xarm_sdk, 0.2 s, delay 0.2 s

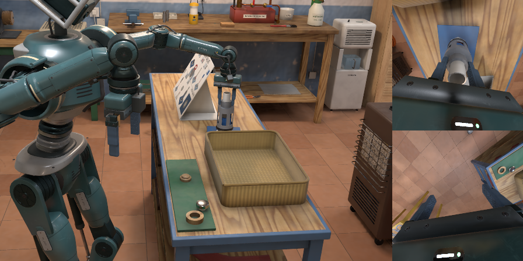R 410 -406 417, 0 0 -100, 0 100 0, 110. L 452 575 161, 0 0 -100, -100 -6 0, 45. Base. Camera 814 -1334 899, -23 88 -41, 96 26 4
right.set_servo_cartesian([410.4, -406.0, 417.3, 179.9, 0.0, 180.0])
right.set_gripper_position(850)
left.set_servo_cartesian([452.1, 575.0, 161.2, -179.8, 0.1, -86.6])
left.set_gripper_position(349)
base.move(0.0, 0.0, 0.0)

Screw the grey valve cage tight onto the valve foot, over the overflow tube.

right.set_servo_cartesian([411.0, -405.2, 417.4, 180.0, 0.0, 180.0])
left.set_servo_cartesian([451.4, 576.9, 156.9, -180.1, 0.5, -136.5])
left.set_gripper_position(272)
base.move(-0.1, 0.1, 0.0)
